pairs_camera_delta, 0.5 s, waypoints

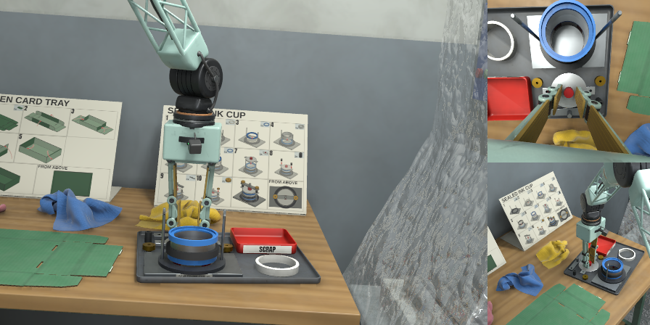R -122 152 1378, -7 98 18, -100 -7 -1, 37. Camera 451, 7 -98 -18

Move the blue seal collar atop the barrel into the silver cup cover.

position x=+2 y=-26 z=-6 rotation rx=-0.1 ry=+1.7 rz=+0.3 grip=+40
